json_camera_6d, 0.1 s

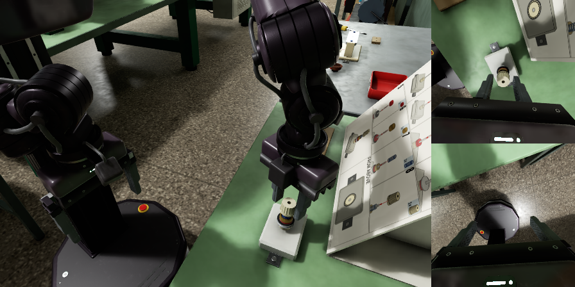R -182 108 466, 4 77 63, -62 51 -59, 110. L 128 104 492, 4 77 63, 60 49 -63, 40. Base. Camera 490, -4 -77 -63
{"right": {"position": [-0.182, 0.108, 0.466], "rotation": [0.785, 0.370, -0.497, -0.618, 0.515, -0.594], "gripper": 0.110}, "left": {"position": [0.128, 0.104, 0.492], "rotation": [0.799, -0.405, 0.444, 0.600, 0.488, -0.635], "gripper": 0.040}, "base": [0.000, 0.000, 0.000]}

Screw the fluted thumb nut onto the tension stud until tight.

{"right": {"position": [-0.181, 0.108, 0.466], "rotation": [0.785, 0.370, -0.497, -0.618, 0.515, -0.594], "gripper": 0.110}, "left": {"position": [0.128, 0.099, 0.487], "rotation": [0.789, -0.413, 0.455, 0.613, 0.481, -0.626], "gripper": 0.050}, "base": [0.000, 0.000, 0.000]}
